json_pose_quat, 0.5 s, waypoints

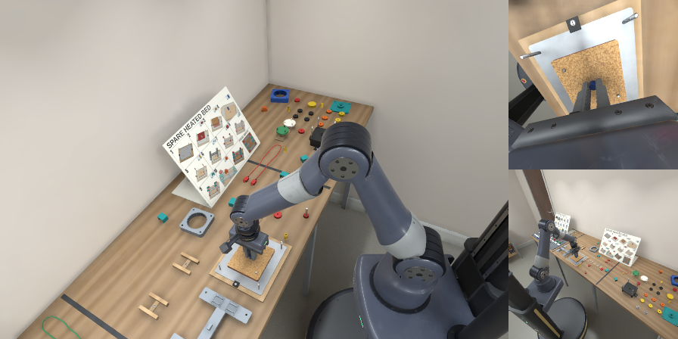R 490 -100 859, 0 0 -100, 89 -46 0, 13. Base. Camera 407 430 1753, 7 -71 -70, -100 -4 -6
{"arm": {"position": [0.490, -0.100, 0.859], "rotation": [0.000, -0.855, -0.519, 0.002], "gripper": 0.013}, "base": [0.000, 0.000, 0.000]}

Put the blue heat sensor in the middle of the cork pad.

{"arm": {"position": [0.490, -0.100, 0.856], "gripper": 0.023}}
